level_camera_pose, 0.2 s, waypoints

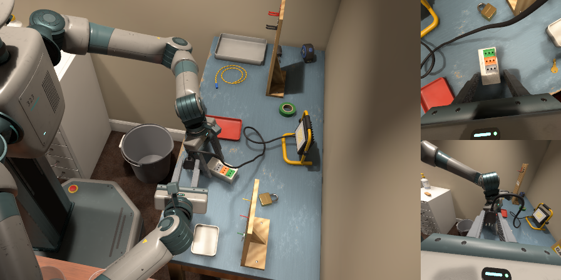R -47 914 614, 9 31 95, 100 0 -9, 35. L 27 1105 739, 30 94 -17, -50 0 -87, 74. Camera 1131, 1 79 61, 100 -1 0
R488729403509531595600500491035 L507776435530594483450500413074

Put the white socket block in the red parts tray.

R488729403509531595600500491000 L507778435530594483450500413074
